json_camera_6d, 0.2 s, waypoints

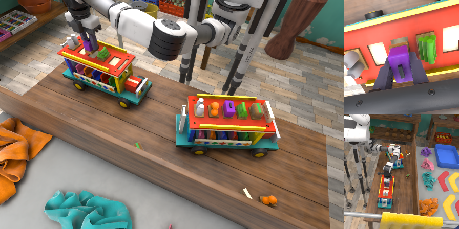R -326 -280 762, -7 57 82, 92 36 -17, 28. Base. Camera 721, 6 -57 -82
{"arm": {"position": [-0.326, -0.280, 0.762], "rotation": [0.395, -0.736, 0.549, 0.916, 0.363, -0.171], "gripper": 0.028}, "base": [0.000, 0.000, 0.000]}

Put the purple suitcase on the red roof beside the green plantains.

{"arm": {"position": [-0.326, -0.277, 0.768], "rotation": [0.396, -0.738, 0.547, 0.916, 0.359, -0.178], "gripper": 0.000}, "base": [0.000, 0.000, 0.000]}
